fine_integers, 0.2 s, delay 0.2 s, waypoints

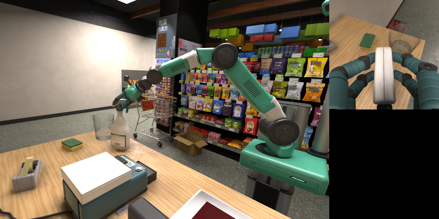R 443 -636 235, 33 -69 -65, -90 -44 0, 18, tips 18 -17 145, 18 17 145, -18 21 146, -18 -21 146. Camera 894 81 416, -73 -65 -23, -67 74 4
44313,-63613,23499,21241,-13265,9831,1824,1843,-1714,14544,1842,1710,14516,-1842,2101,14639,-1842,-2105,14627

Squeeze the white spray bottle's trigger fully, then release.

44238,-63563,23692,21179,-13217,9977,292,1842,207,13619,1842,-1045,13142,-1842,-1195,13011,-1842,1190,13004
